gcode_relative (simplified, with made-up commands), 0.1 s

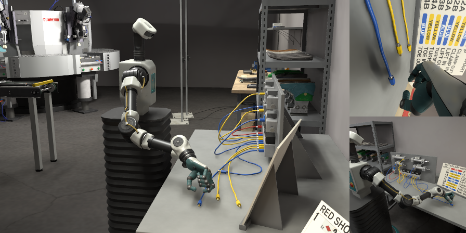R 446 -735 52, -3 -79 -62, 100 1 -6, 12, tips 17 28 106, 17 66 108, 7 44 74, -10 40 66, -21 39 59. Base. Camera 634 -2028 651, -21 95 -22, 98 21 -1

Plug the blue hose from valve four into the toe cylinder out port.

G91 G1 X0.4 Y-0.3 Z-10.4 A0.0 B0.0 C0.0 S12.6
